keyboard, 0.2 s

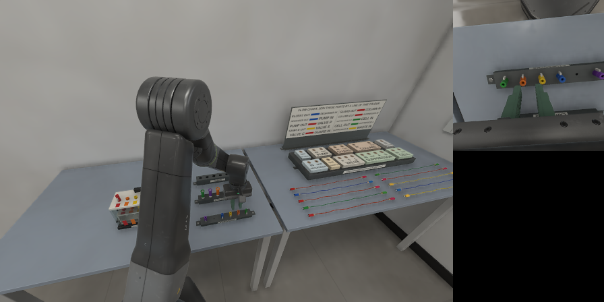R 43 618 484, -1 100 0, -98 -1 -21, 22. Base. Camera 691, 0 56 83, 100 0 0

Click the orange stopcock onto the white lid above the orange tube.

> d9 f11
